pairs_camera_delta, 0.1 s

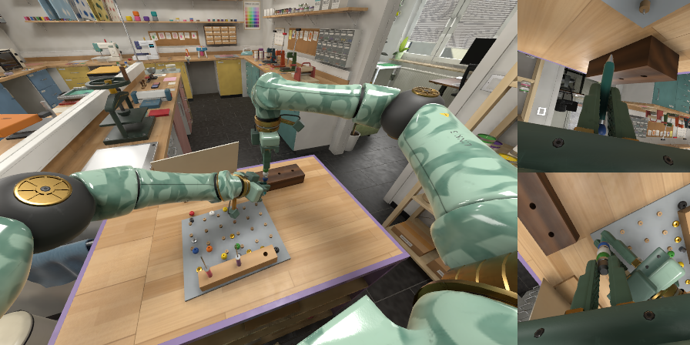R 23 -31 550, 0 76 65, 12 64 -76, 13. L 21 49 614, 58 6 81, -71 -46 54, 10. Base. Head -25 41. Camera 551, 0 -76 -65

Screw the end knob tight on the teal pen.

R: position x=-1 y=-1 z=+0 rotation rx=+0.0 ry=+20.5 rz=+17.6 grip=-13 | L: position x=+1 y=+1 z=+0 rotation rx=-0.1 ry=-0.1 rz=+0.1 grip=-10 | base forward=+0 left=+0 turn_left=+0.0
